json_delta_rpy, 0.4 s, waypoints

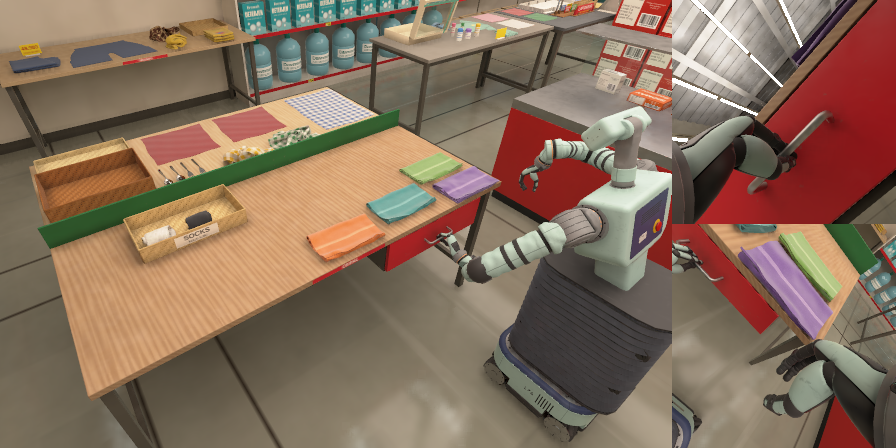R 444 -116 830, -34 0 -94, 94 0 -34, 30, tips 12 18 104, 18 61 105, 3 61 105. L 586 237 634, 93 -1 -36, -36 0 -93, 0, tips 13 -38 103, 18 -44 106, 4 -37 103. Base. Camera -214 1388 1814, 62 -45 -64, -59 -81 0

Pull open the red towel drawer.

{"right": {"position": {"x": -0.6, "y": 0.1, "z": 0.4}, "thumb": {"thumb_x": 0.1, "thumb_y": -0.1, "thumb_z": 0.0}, "index": {"index_x": 0.0, "index_y": 0.1, "index_z": 0.0}, "middle": {"middle_x": 0.0, "middle_y": 0.1, "middle_z": 0.0}}, "left": {"position": {"x": -13.5, "y": 0.4, "z": 0.4}, "rotation": {"roll": 0.1, "pitch": -0.1, "yaw": -0.1}, "thumb": {"thumb_x": 3.7, "thumb_y": -24.3, "thumb_z": -14.6}, "index": {"index_x": -3.2, "index_y": 22.2, "index_z": -12.0}, "middle": {"middle_x": 0.4, "middle_y": 5.5, "middle_z": -3.6}}}
